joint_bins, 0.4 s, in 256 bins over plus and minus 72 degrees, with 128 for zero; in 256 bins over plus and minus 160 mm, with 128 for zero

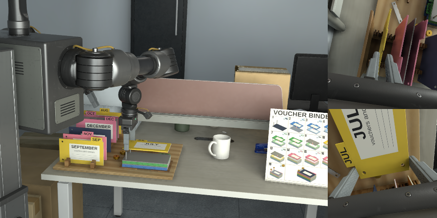R joints 88 10 -112 81 -68 1 55, 546 -108 854, 0 0 -100, -96 -29 0, 104. L joints 97 19 -126 58 -34 34 -106, 709 170 946, 14 -45 -88, -96 -29 0, 14. Torso joints 769. Base. Camera -981 -973 1489, 87 41 -27, 43 -90 3

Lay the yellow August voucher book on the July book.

126 128 127 127 129 127 127 220 122 127 127 124 131 127 127 33 128 128 128 128
